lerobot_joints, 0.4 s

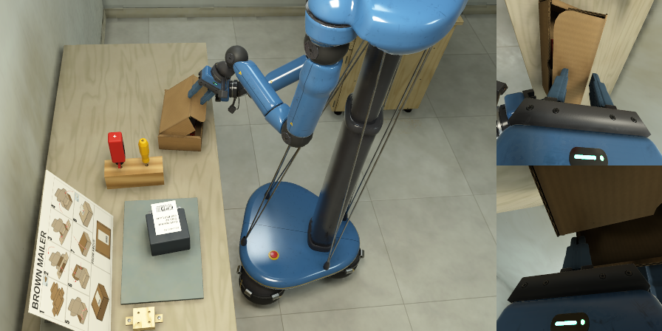R joints -28 -18 85 -126 -29 135, 479 -103 110, 99 9 -7, -8 99 6, 2. L joints -43 -1 112 -27 -88 -42, 455 4 170, 56 9 -82, 81 13 57, 42. Torso joints 835. Base. Camera 184 1304 1463, 3 -62 -78, -99 -14 7
{"right_j1.pos": -27.9, "right_j2.pos": -18.1, "right_j3.pos": 85.3, "right_j4.pos": -126.5, "right_j5.pos": -29.0, "right_j6.pos": 135.4, "right_grip.pos": 2, "left_j1.pos": -42.9, "left_j2.pos": -1.1, "left_j3.pos": 111.7, "left_j4.pos": -26.7, "left_j5.pos": -87.8, "left_j6.pos": -42.4, "left_grip.pos": 44, "t1.pos": 835.4, "forward.pos": 0.0, "left.pos": 0.0, "turn_left.pos": 0.0}

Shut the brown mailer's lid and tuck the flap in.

{"right_j1.pos": -27.9, "right_j2.pos": -18.3, "right_j3.pos": 85.7, "right_j4.pos": -126.2, "right_j5.pos": -28.8, "right_j6.pos": 135.2, "right_grip.pos": 0, "left_j1.pos": -44.1, "left_j2.pos": -1.5, "left_j3.pos": 114.4, "left_j4.pos": -27.4, "left_j5.pos": -90.5, "left_j6.pos": -42.4, "left_grip.pos": 45, "t1.pos": 835.3, "forward.pos": 0.1, "left.pos": 0.1, "turn_left.pos": 0.0}
